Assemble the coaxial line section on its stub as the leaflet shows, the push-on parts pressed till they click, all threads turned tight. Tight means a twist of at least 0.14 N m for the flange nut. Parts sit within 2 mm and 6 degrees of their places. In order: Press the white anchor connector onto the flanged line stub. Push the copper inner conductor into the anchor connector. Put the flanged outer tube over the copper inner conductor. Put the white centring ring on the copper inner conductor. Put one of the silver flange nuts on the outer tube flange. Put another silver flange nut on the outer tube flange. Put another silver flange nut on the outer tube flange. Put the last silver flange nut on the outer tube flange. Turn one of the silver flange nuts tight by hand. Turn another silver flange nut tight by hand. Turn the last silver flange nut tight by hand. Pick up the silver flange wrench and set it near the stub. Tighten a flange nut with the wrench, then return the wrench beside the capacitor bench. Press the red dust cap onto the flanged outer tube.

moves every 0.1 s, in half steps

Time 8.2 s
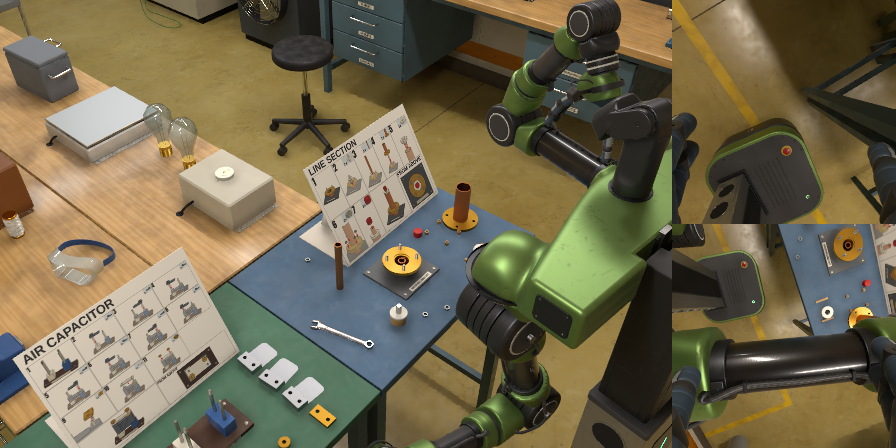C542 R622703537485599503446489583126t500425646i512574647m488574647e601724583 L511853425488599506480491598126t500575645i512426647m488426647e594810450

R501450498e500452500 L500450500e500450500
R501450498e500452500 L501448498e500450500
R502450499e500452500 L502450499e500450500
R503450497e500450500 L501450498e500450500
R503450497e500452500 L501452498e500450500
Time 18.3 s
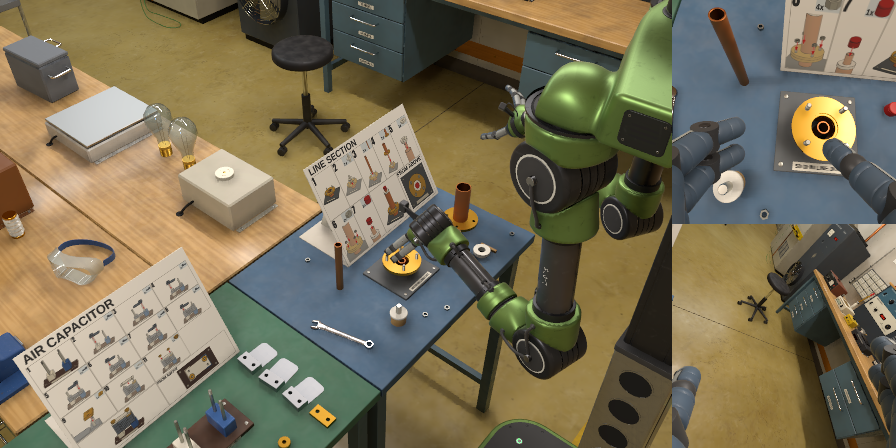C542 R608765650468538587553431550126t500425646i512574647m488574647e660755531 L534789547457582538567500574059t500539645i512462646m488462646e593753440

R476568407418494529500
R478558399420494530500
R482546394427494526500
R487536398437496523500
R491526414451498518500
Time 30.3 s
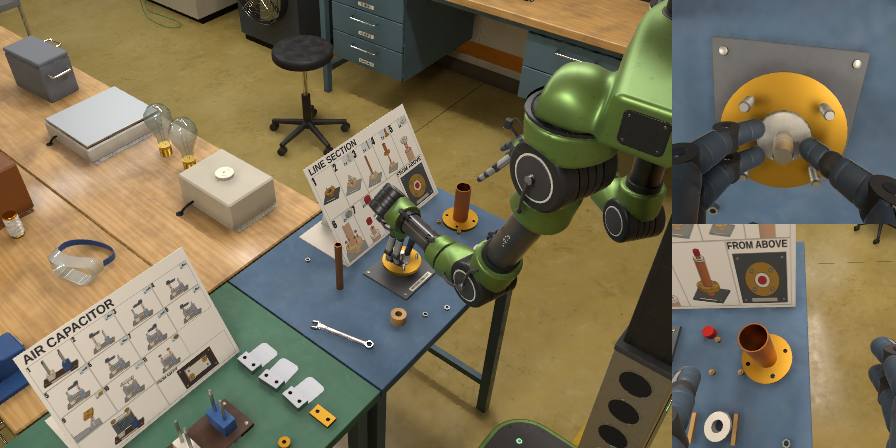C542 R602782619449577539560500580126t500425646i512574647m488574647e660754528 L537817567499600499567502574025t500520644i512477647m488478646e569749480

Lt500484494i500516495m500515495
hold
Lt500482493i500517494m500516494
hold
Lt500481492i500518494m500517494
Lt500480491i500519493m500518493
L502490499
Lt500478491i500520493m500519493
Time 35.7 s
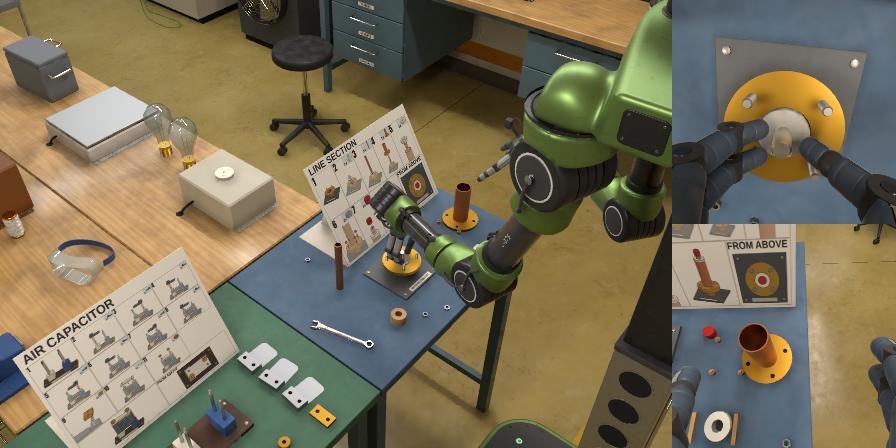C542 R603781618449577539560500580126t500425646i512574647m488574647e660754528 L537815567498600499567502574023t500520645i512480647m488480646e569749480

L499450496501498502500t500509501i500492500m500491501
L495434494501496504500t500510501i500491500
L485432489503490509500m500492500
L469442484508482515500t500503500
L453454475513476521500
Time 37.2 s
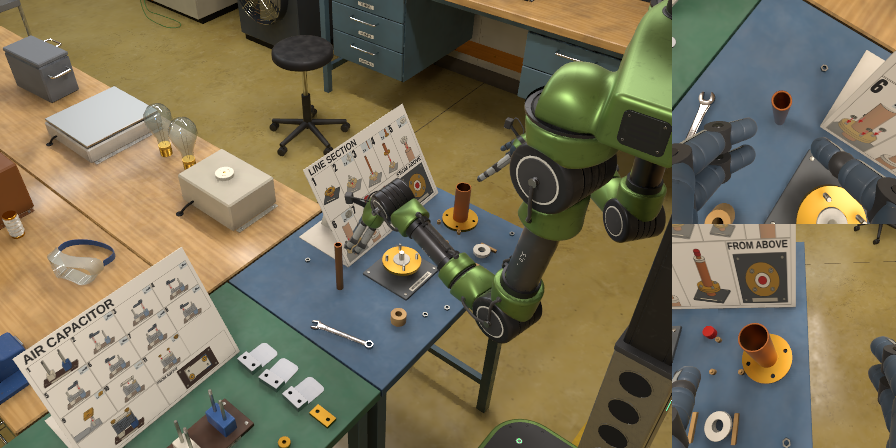C542 R603781618449577539560500580126t500425646i512574647m488574647e660754528 L504787553453588511523500597042t500530646i512471647m488471647e578754462

L488490492502492507500
L497496497
hold
hold
L498500499499498496500
L494502500501494490500
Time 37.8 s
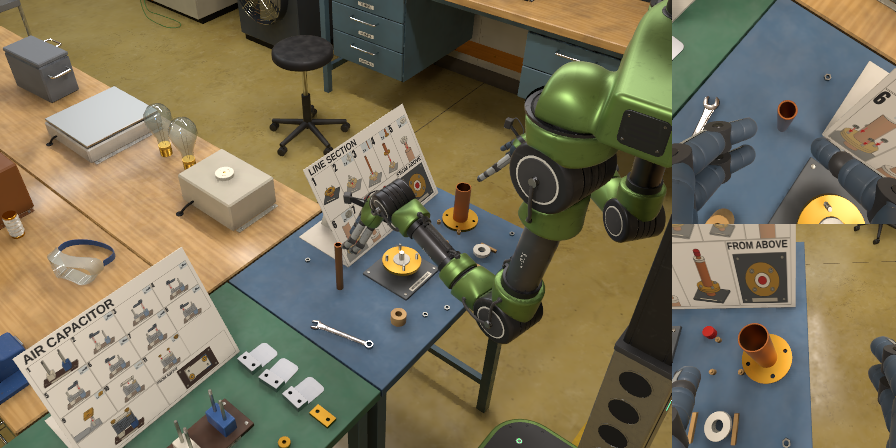C542 R603781618449577539560500580126t500425646i512574647m488574647e660754528 L503787553452587510520500598042t500530646i512471647m488471647e578754462

L486504504501488482500
L482506505499484475500
L477508506499480468500
L475508505500478466500
L475510505500476465500
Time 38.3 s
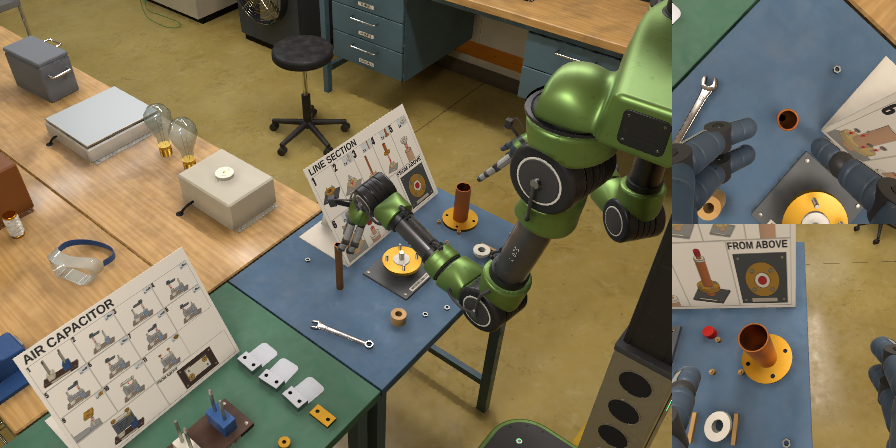C542 R603781618449577539560500580126t500425646i512574647m488574647e660754528 L499789554469595505507497600042t500530646i512471647m488471647e571752469

L475510505500476465500
L477512506498478464500
L480514504498478466500
L485526502498482472500
L489542501499486481500
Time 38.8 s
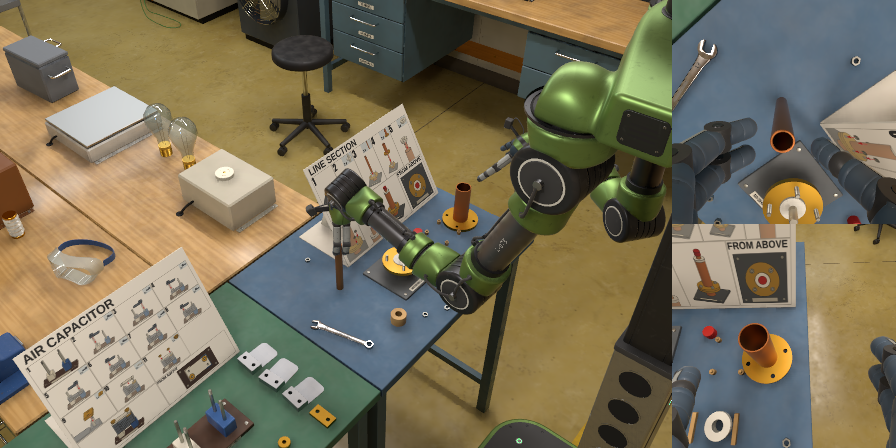C542 R603781618449577539560500580126t500425646i512574647m488574647e660754528 L495793555495600500489499599042t500530646i512471647m488471647e560748477

L496552499499494489500
L499556498
L501556498
L502554499502500501500
L502544499
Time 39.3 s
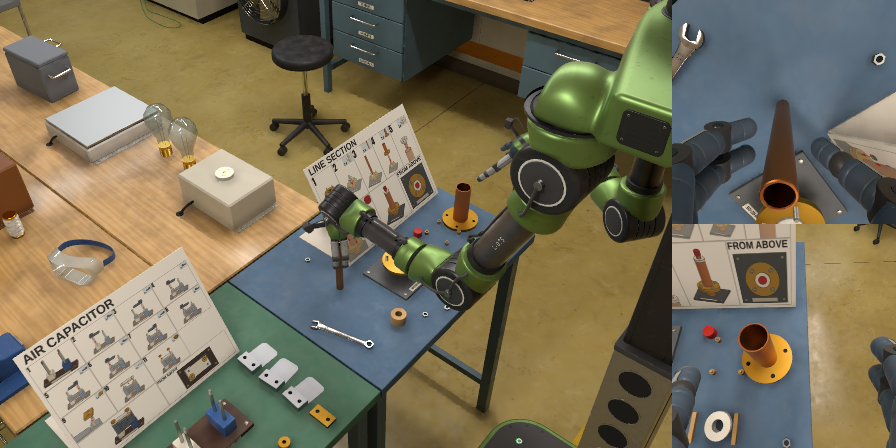C542 R603781618449577539560500580126t500425646i512574647m488574647e660754527 L494805556500600500486500599042t500530646i512471647m488471647e559747478

L501532496
L501518498
hold
hold
Lt500495500i500505500m500504500
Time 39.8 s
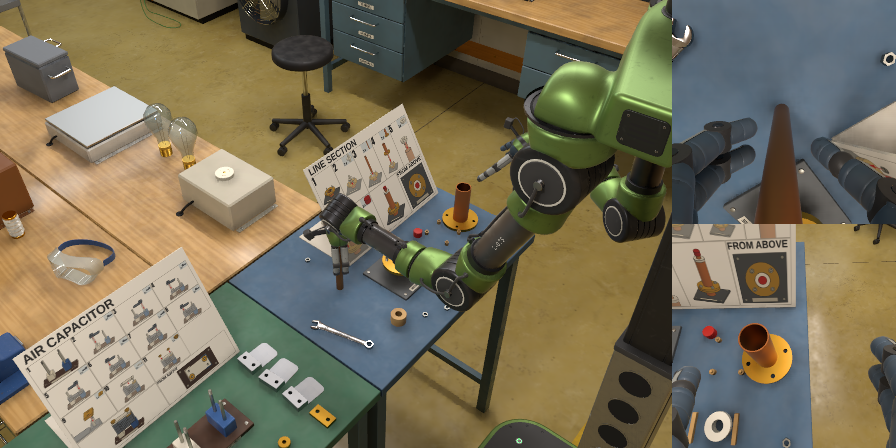C542 R603781618449577539560500580126t500425646i512574647m488574647e660754528 L494810555500600500486500599042t500530646i512471647m488471647e559747478

Lt500494500i500506500m500505500
Lt500494500i500506500m500505500
Lt500494500i500506500m500505500
Lt500494500i500506500m500505500
Lt500494500i500506500m500505500
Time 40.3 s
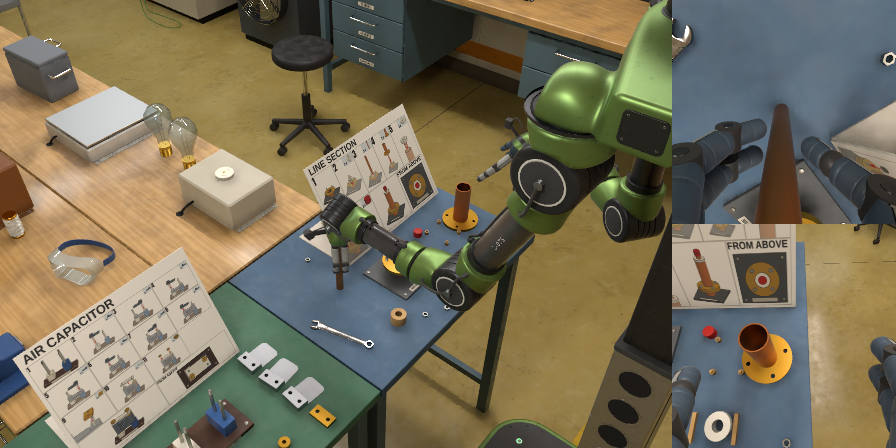C542 R603781618449577539560500580126t500425646i512574647m488574647e660754528 L494810556499600500486500599025t500521646i512479647m488478647e559747478

Lt500494500i500506500m500505500
Lt500494500i500506500m500505500
Lt500494500i500506500m500505500
Lt500494500i500506500m500505500
Lt500500499i500501499m500505500
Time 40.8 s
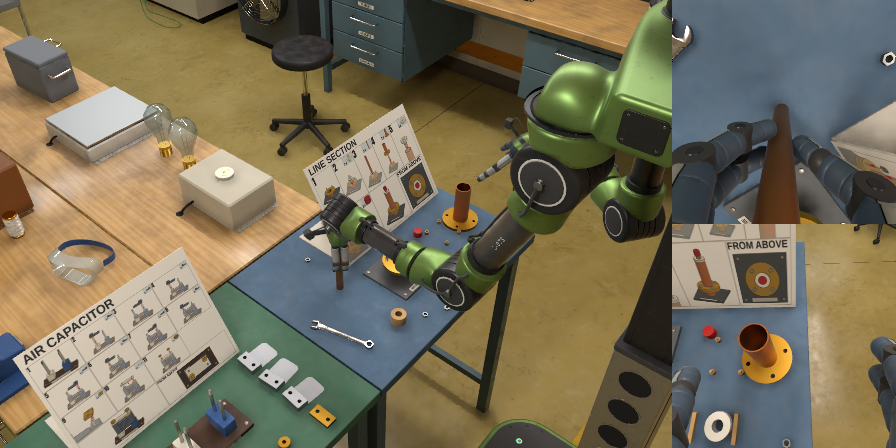C542 R603781618449577539560500580126t500425646i512574647m488574647e660754528 L494810556499600500486500599012t500514647i512486648m488485647e559747478

Lt500495498i500505498m500502499
Lt500488495i500510496m500507497
Lt500482492i500514495m500511496
Lt500486494i500512496m500509497
Li500512495
Lm500509496
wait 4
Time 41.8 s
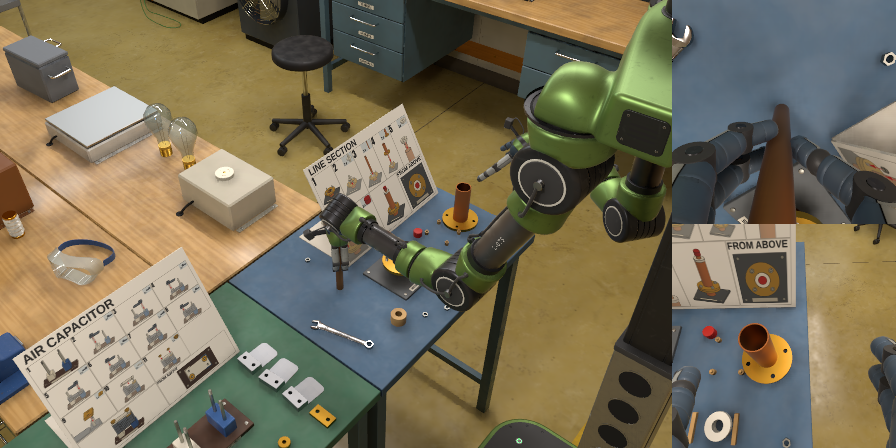C542 R603781618449577539560500580126t500425646i512574647m488574647e660754528 L494810555499600500486500599009t500512645i512487647m488486646e559747478

L501496498
hold
hold
L502496501
hold
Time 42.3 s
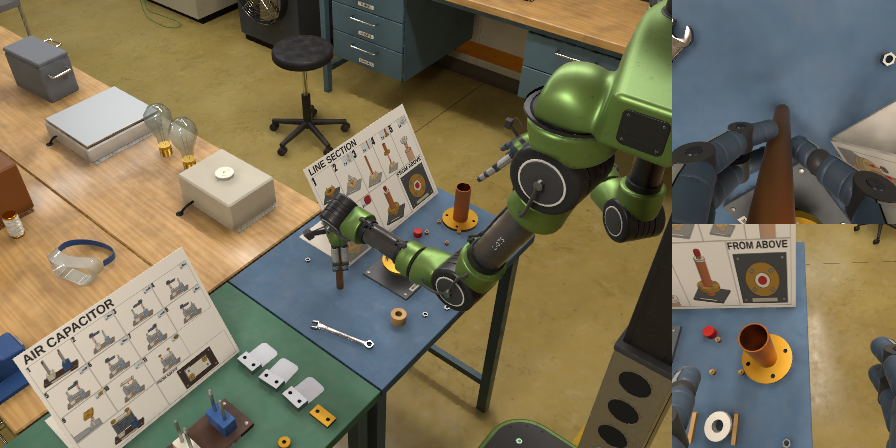C542 R603781618449577539560500580126t500425646i512574647m488574647e660754528 L494810556500600500486500599009t500512645i512487647m488486646e559747478

hold
L501484498
L501468498
L501448496
L505434497
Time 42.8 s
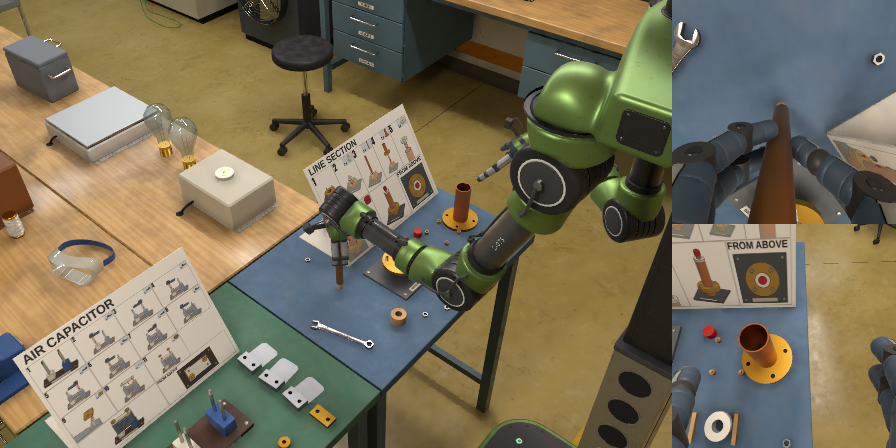C542 R603781618449577539560500580126t500425646i512574647m488574647e660754528 L494804556499600500486499599009t500512645i512487647m488486646e559748478

L520424504500506500500t500486494i500513495m500511496
L541424510498516499500t500484493i500515494m500512495
L569434519498526499500t500483492i500516493m500513495
L592446528498534499500
L607454533498536499500
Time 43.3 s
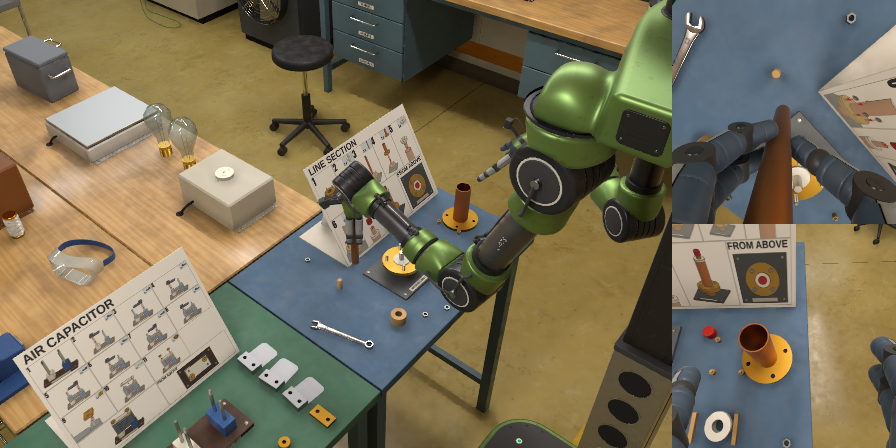C542 R603781618449577539560500580126t500425646i512574647m488574647e660754528 L507789560499600500503500600008t500511645i512487647m488486646e562748478

L613458534500536500500
L615462533500536500500
L612468530500538500500
L603484527498536499500
L585504522498532499500
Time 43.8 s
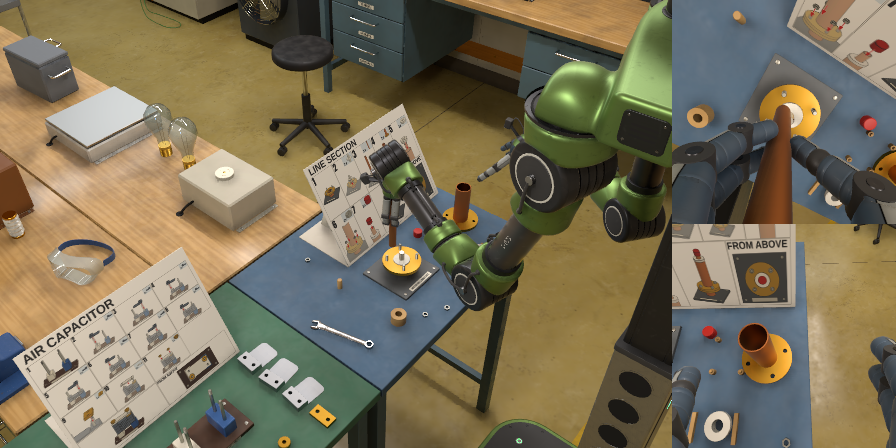C542 R603781618449577539560500580126t500425646i512574647m488574647e660754528 L532783567498600499531501595008t500511645i512487647m488486646e569750479

L554526514498520499500
L526538504501510498500
L509530498
hold
hold
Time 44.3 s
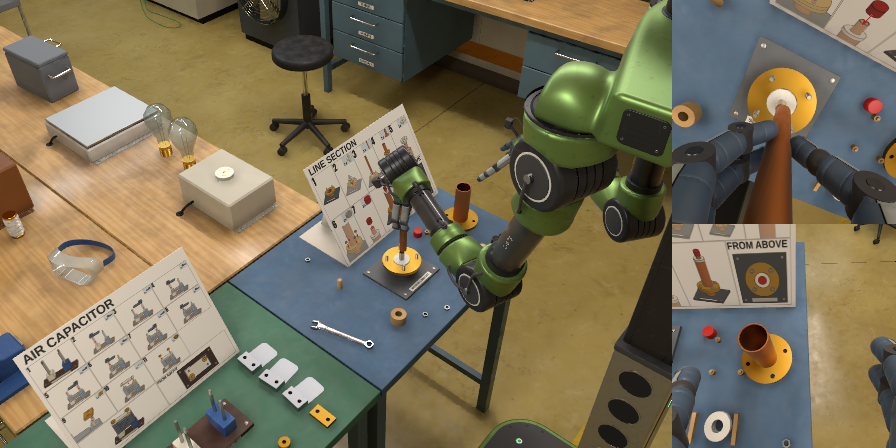C542 R603781618449577539560500580126t500425646i512574647m488574647e660754528 L537789569499600499537501593008t500511645i512487647m488486646e571750478

hold
L499498498499500502500
L499498498499500504500
hold
L501496498499500502500
hold
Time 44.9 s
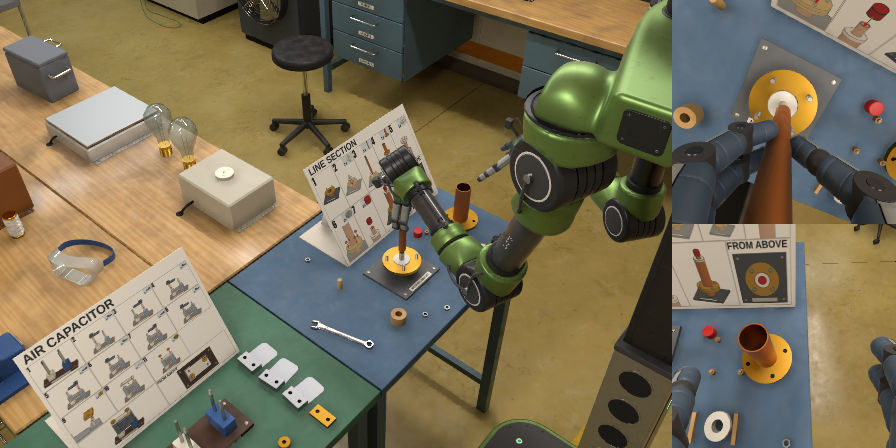C542 R603781618449577539560500580126t500425646i512574647m488574647e660754528 L536789569497600499537502593008t500511645i512487647m488486646e571750478

hold
L501498496499500502500
L502500494
L502504494498500501500
L501510496
L501514498
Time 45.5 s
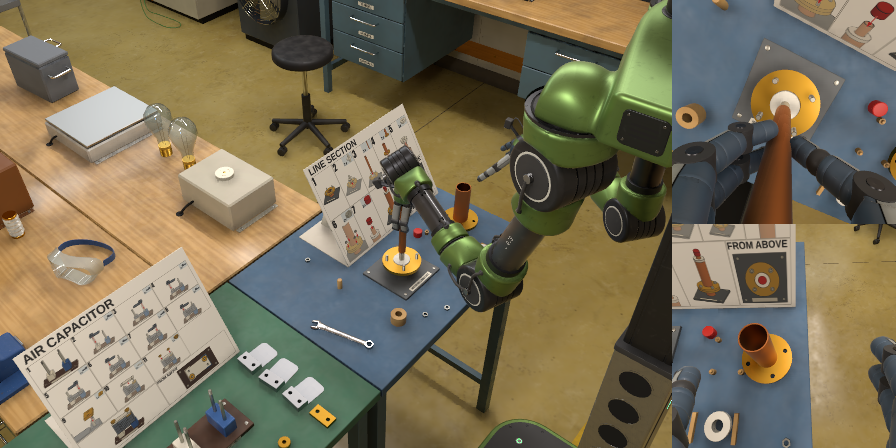C542 R603781618449577539560500580126t500425646i512574647m488574647e660754528 L536790568496600497537504593008t500511645i512487647m488486646e571750478

L501514498
L501514498
L501514496
hold
hold
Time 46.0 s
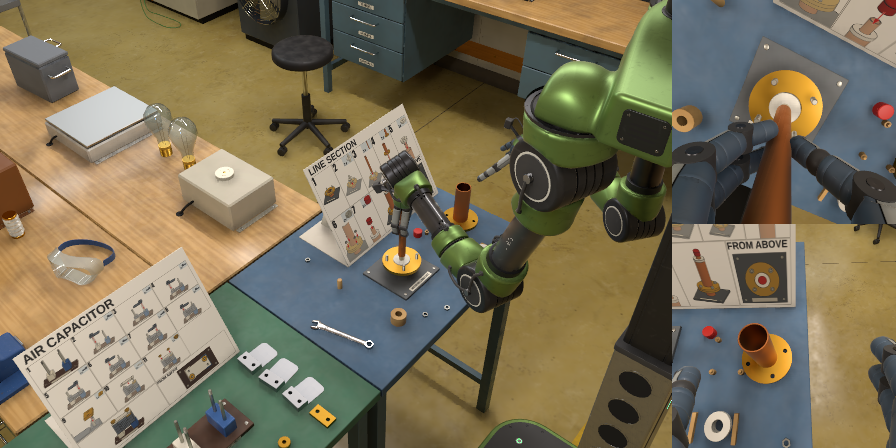C542 R603781618449577539560500580126t500425646i512574647m488574647e660754528 L536793568496600497537504593008t500511645i512487647m488486646e572750478

hold
L501504498
L501510498
L500516500
L501516498
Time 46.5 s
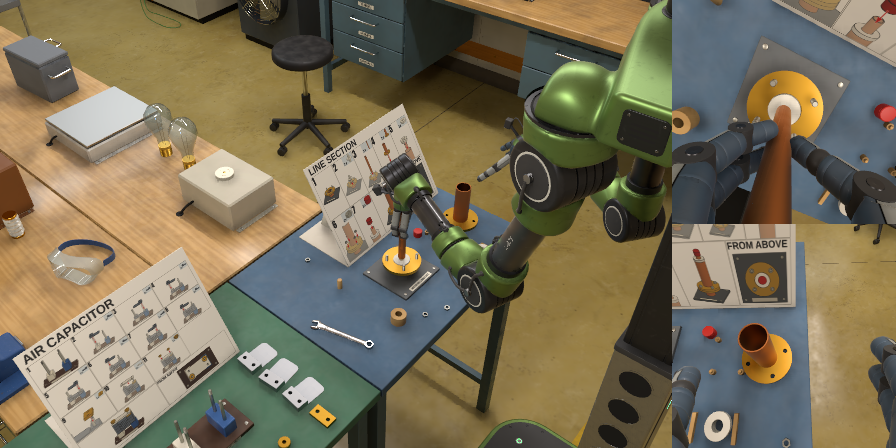C542 R603781618449577539560500580126t500425646i512574647m488574647e660754528 L536796568496600497537504593008t500511645i512487647m488486646e572750477

L501514498
L501512498
L501512498t500484493m500514494
L503514497
L501518496
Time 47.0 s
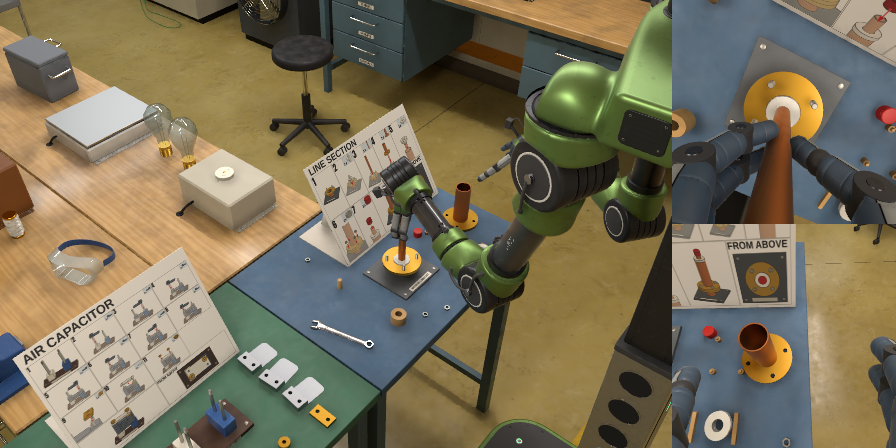C542 R603781618449577539560500580126t500425646i512574647m488574647e660754528 L536797569496600498537504593007t500511645i512487646m488486646e572750477

L501520496500500500500
hold
hold
hold
L501508496
L501502496
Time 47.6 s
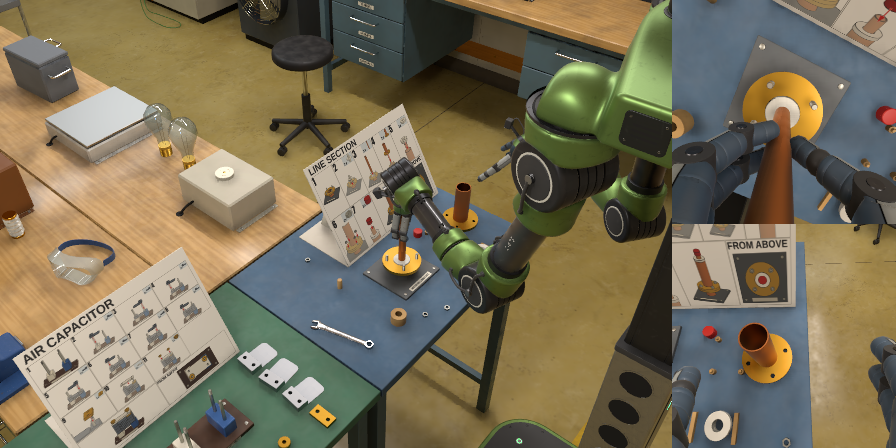C542 R603781618449577539560500580126t500425646i512574647m488574647e660754528 L536798569496600498537503593007t500511645i512488646m488486645e572750477

L501496496
L501492496
L501492496
hold
hold
L501496496
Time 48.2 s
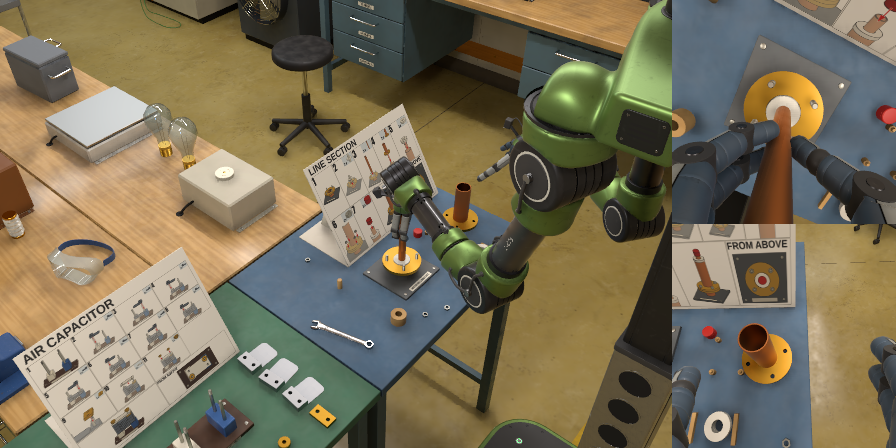C542 R603781618449577539560500580126t500425646i512574647m488574647e660754528 L536797569496600498537504593007t500512645i512488646m488486645e572751477

L501498496
hold
L501498496502500501500
L502498494
hold
L502498494502500501500
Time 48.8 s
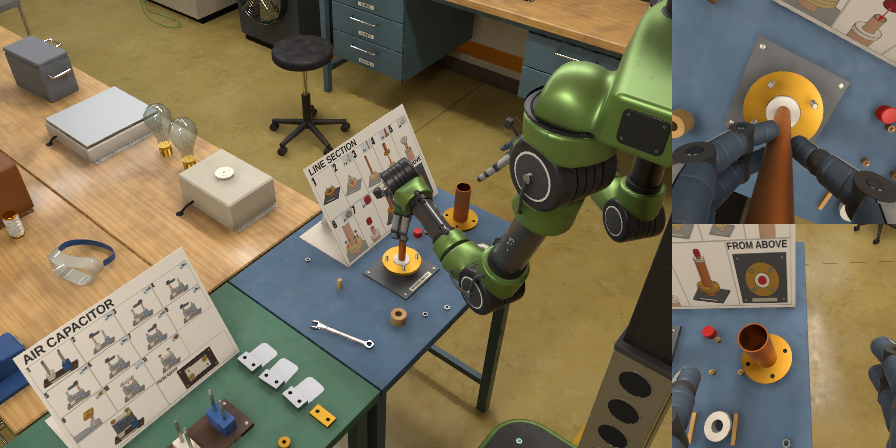C542 R603781618449577539560500580126t500425646i512574647m488574647e660754528 L536798568496600499537503593007t500512645i512488646m488486645e572751476

hold
hold
R490510491t500504500i500496500m500496500 L501500496t500487495i500511496m500510497
R479522485t500512500i500488500m500488500 L501496496t500496498i500504499m500503499
R465538479t500512500 L501480496t500501500i500499500m500499500
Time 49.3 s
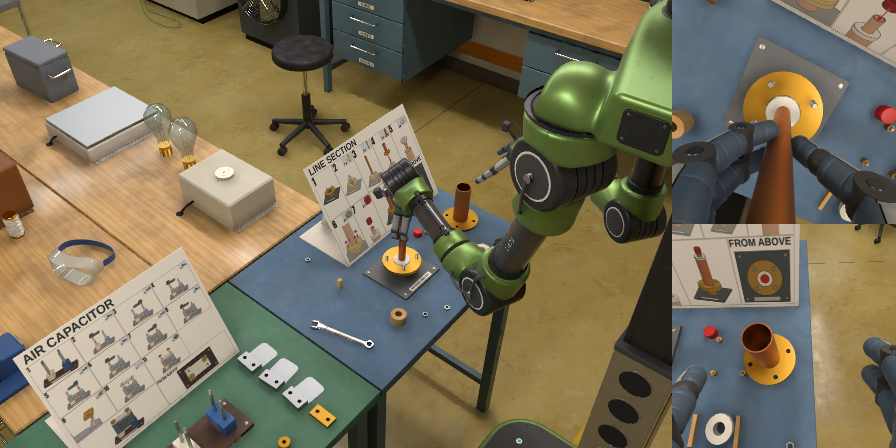C542 R600784617449577539560500580115t500433646i512565647m488565647e660754527 L536797568496600499537502593009t500513646i512487647m488486646e572751476

R455546476t500511499i500489499m500489499 L501460496t500502500i500498500m500498500
R457544476t500511500i500489500m500489500 L501436498t500502500i500497500m500497500
R467536479t500511500i500489500m500489500 L501424498t500503499i500497499m500496499
R481520488t500512500i500488500m500488500 L501418496t500512499i500490499m500488500
Rt500511500i500489500m500489500 L498418493499502502500t500511500i500491500m500490501
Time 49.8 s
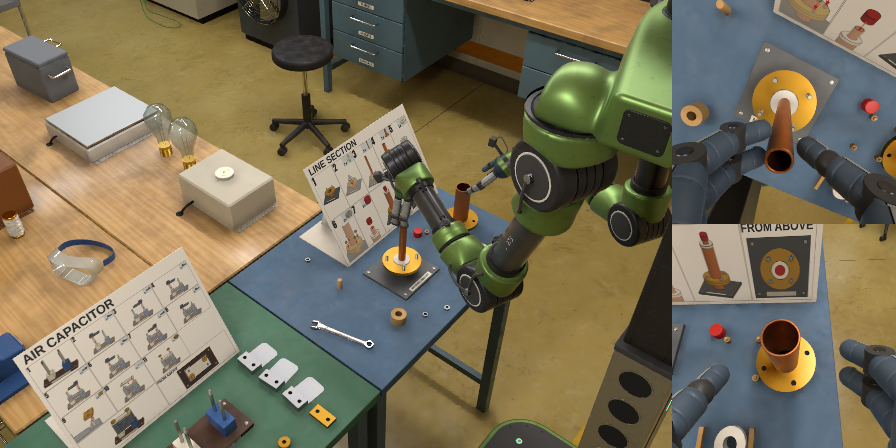C542 R592792613449577539560500580081t500450646i512549647m488549647e662754525 L537783568495600500537502593026t500521645i512480646m488477646e571750478

Rt500502500i500498500m500498500 L486424477505506504500t500508500m500495501
Rt500511500i500491500m500491500 L472434454512514508500
Rt500501500i500499500m500499500 L458458425519520514500
Rt500511499i500491500m500491500 L447482405521524519500
Rt500501500i500499500m500499500 L439502392521524521500
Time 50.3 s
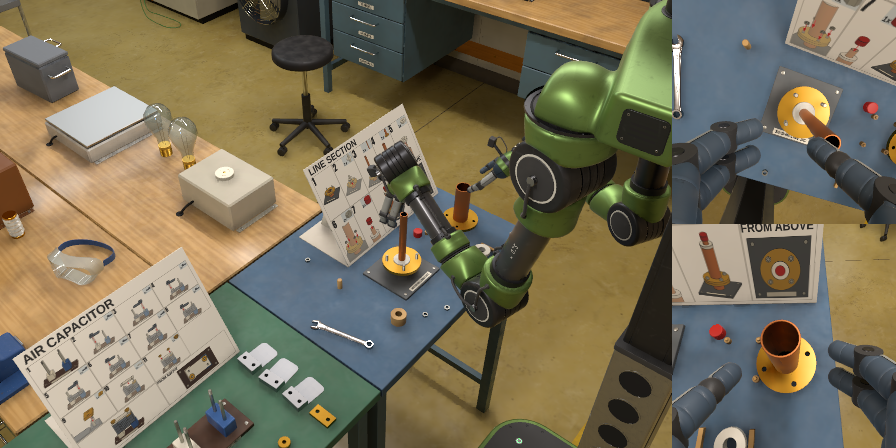C542 R592792614449577539560500580063t500460645i512540647m488540647e662754525 L528772555487598513549496587034t500527645i512476647m488475646e573752470

Rt500509499i500493499m500493499 L436512388518522522500
Rt500497500i500501500m500501500 L434518388516520522500
L435522390514518521500
L435524390514516523500
L438524389515516526500
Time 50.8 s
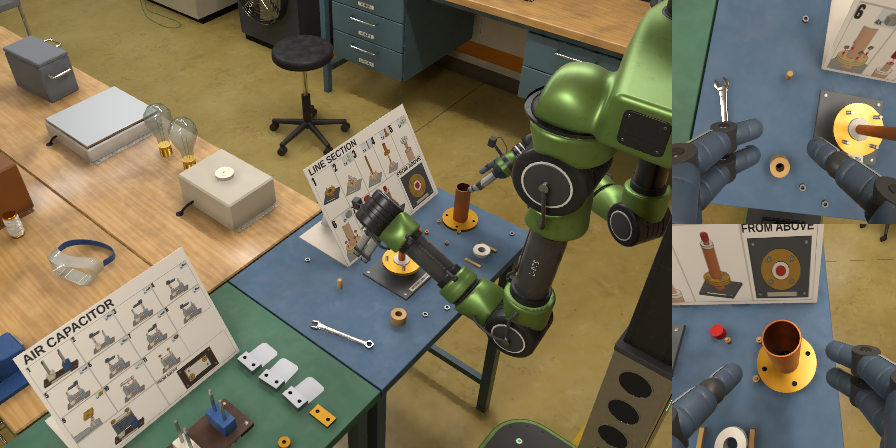C542 R592792613449577539560500580065t500459645i512540647m488540647e662754525 L513776530473592528563494578034t500527645i512475647m488475646e582755455

L439524385517516528500
L441522386517514528500
L441522390515512526500
L445522398513510525500
L455520415512508522500
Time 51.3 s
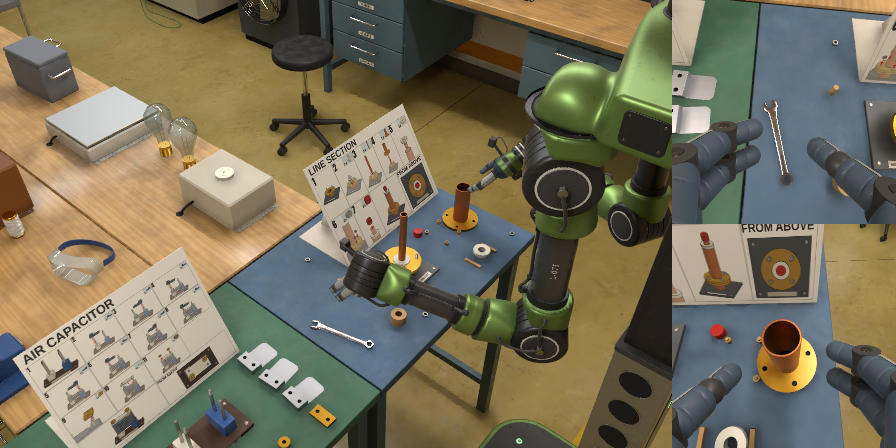C542 R592792613449577539560500580065t500458645i512540647m488540647e662754525 L499781506460581544571498570034t500527645i512475647m488475646e591754451

L467514438509506517500
L482508463
L493502483501502504500
hold
hold
hold
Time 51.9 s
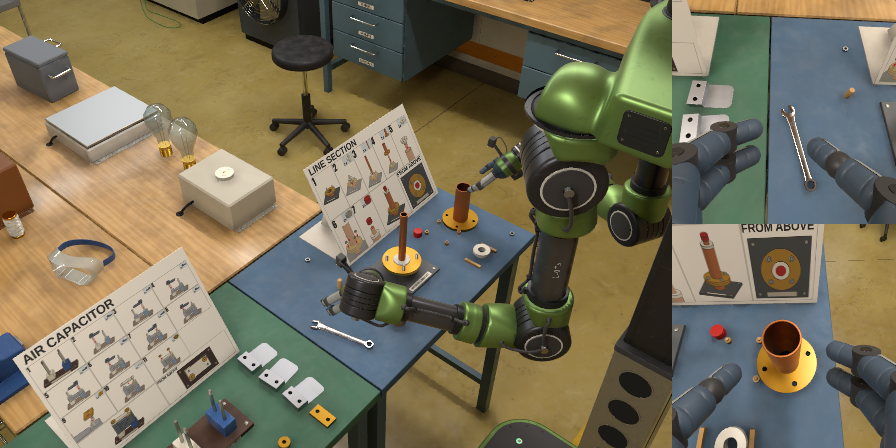C542 R592792613449577539560500580065t500458645i512540647m488540647e662754525 L495783500456576547573500568034t500527645i512475647m488475646e591754452

R495514503
R487530509
R479544513
R476548516
R476548516
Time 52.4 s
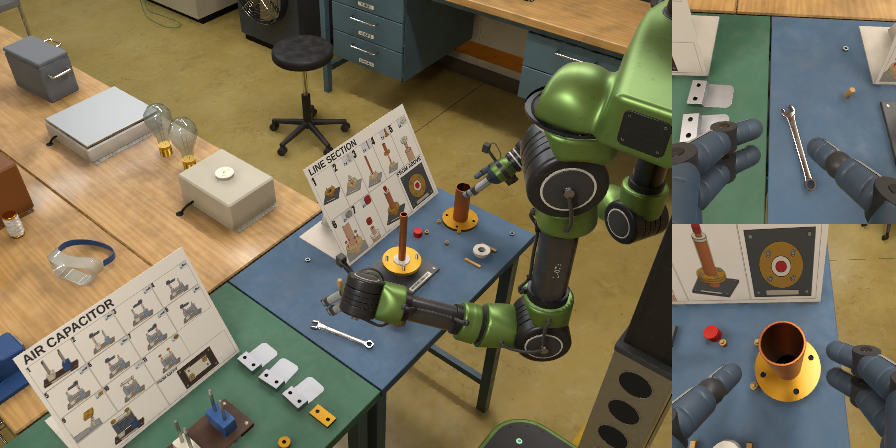C542 R589799616449577539560500580065t500458645i512540647m488540647e661754528 L495783500456577547573500568034t500527645i512475647m488475646e591754452

R476542516
R481532513
R486522510
R492512506
hold
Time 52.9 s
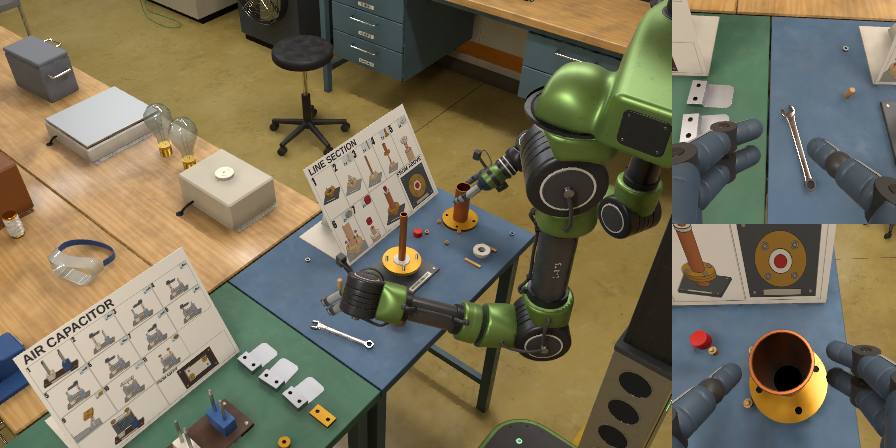C542 R585806619449577539560500580065t500458645i512540647m488540647e659755533 L495783500456577547573500568034t500527645i512475647m488475646e591754452

hold
Rt500504500i500496500m500496500
Rt500505500i500495500m500495500
Rt500505500i500495500
Rt500505500i500495500m500495500
